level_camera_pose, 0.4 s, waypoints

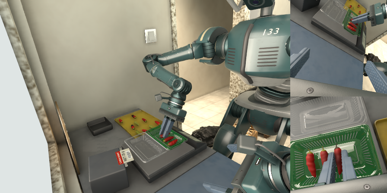R 33 376 597, -46 84 -28, -52 0 85, 13. L 149 307 320, -41 52 75, 72 -32 61, 110. Base. Camera 438, -4 32 95, 99 12 0
R508594399454584472448500585013 L537577330459552575572468561110 B500500500

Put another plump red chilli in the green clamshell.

R508594399454584472448500585028 B501500500
